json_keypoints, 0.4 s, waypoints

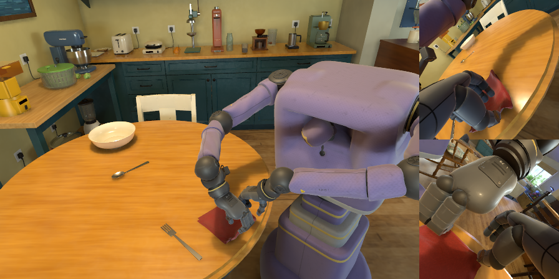R 586 -61 73, 0 0 -100, -8 100 0, 28, tips 17 18 105, 26 62 106, 7 62 106. L 499 -66 72, 1 0 -100, -7 100 0, 28, tips 17 -18 105, 26 -62 106, 7 -62 106. Camera 1027 314 699, -59 -64 -49, -72 69 -4
{"right": {"points": [585.7, -60.0, 193.5, 587.6, -84.6, 73.6, 583.7, -36.6, 73.4], "thumb": [17.0, 18.3, 105.3], "index": [26.3, 62.1, 106.3], "middle": [7.2, 62.1, 106.3]}, "left": {"points": [498.5, -66.1, 192.4, 497.5, -41.7, 72.4, 501.1, -89.9, 72.3], "thumb": [16.9, -18.3, 105.2], "index": [26.3, -62.2, 106.3], "middle": [7.2, -62.2, 106.3]}}

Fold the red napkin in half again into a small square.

{"right": {"points": [586.0, -59.7, 197.8, 587.7, -84.2, 77.9, 583.7, -36.3, 77.7], "thumb": [16.7, 17.9, 105.4], "index": [26.3, 62.0, 106.2], "middle": [7.2, 62.5, 106.6]}, "left": {"points": [498.3, -66.5, 196.8, 497.3, -42.2, 76.8, 500.8, -90.1, 76.7], "thumb": [16.9, -18.1, 105.3], "index": [26.3, -62.1, 106.3], "middle": [7.2, -62.6, 106.2]}}
